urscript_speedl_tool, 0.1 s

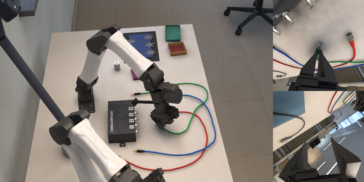R 36 1193 908, 72 39 58, -39 -46 80, 75. L 37 1296 1319, 24 96 -15, 64 -5 76, 8. Camera 1316, -3 64 77, 100 5 0

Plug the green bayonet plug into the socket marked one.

speedl(in_tool([0.000, 0.000, 0.000, 0.00, 0.00, 0.00]), a=5) # right
rq_move(0) # right
speedl(in_tool([-0.022, -0.022, -0.039, 0.28, -0.13, -0.64]), a=5) # left
rq_move(255) # left
